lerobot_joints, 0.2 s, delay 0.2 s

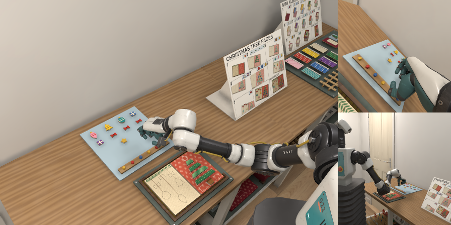R joints 8 29 102 7 -71 33, 491 -424 71, 8 -5 -100, 89 -44 10, 13, tips 17 27 107, 17 66 108, 6 43 74, -9 40 66, -21 39 60. Torso joints 365. Base. Camera 408 341 1008, 2 -71 -71, -99 -12 9
{"j1.pos": 7.6, "j2.pos": 28.5, "j3.pos": 102.5, "j4.pos": 6.9, "j5.pos": -70.8, "j6.pos": 32.7, "grip.pos": 13, "thumb_x.pos": 17.2, "thumb_y.pos": 27.3, "thumb_z.pos": 106.5, "index_x.pos": 17.3, "index_y.pos": 66.4, "index_z.pos": 107.6, "middle_x.pos": 6.2, "middle_y.pos": 43.3, "middle_z.pos": 74.2, "ring_x.pos": -9.5, "ring_y.pos": 40.4, "ring_z.pos": 65.7, "little_x.pos": -21.4, "little_y.pos": 39.1, "little_z.pos": 59.7, "t1.pos": 365.0, "forward.pos": 0.0, "left.pos": 0.0, "turn_left.pos": 0.0}

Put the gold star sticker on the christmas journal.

{"j1.pos": 30.7, "j2.pos": 23.9, "j3.pos": 72.7, "j4.pos": 10.1, "j5.pos": -66.8, "j6.pos": 17.5, "grip.pos": 13, "thumb_x.pos": 17.1, "thumb_y.pos": 27.2, "thumb_z.pos": 106.5, "index_x.pos": 17.3, "index_y.pos": 66.3, "index_z.pos": 107.5, "middle_x.pos": 6.5, "middle_y.pos": 43.2, "middle_z.pos": 73.8, "ring_x.pos": -9.5, "ring_y.pos": 40.3, "ring_z.pos": 65.1, "little_x.pos": -21.3, "little_y.pos": 39.1, "little_z.pos": 59.7, "t1.pos": 365.0, "forward.pos": 0.0, "left.pos": -0.2, "turn_left.pos": 0.0}
